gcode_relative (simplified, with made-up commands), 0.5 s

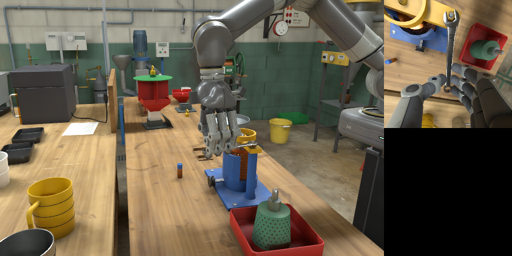R 652 -22 196, -2 10 -99, -8 99 10, 7, tips 0 -15 175, 30 15 178, 0 15 178, -30 18 178. Camera 982 648 486, -35 -89 -30, -93 37 0

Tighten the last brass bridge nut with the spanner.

G91 G1 X0.1 Y-2.1 Z-0.6 A-0.2 B0.4 C-1.1 S0.0
